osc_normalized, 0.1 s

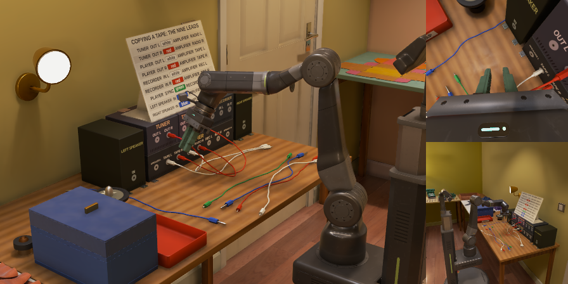R 558 175 947, 22 46 -86, 91 -42 0, 23. Base. Camera -775 1728 1738, 58 -74 -35, -79 -62 -1

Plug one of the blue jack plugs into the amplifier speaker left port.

[-0.045, 0.029, -0.018, -0.005, 0.004, 0.112, 0.58, 0.000, 0.000, 0.000]
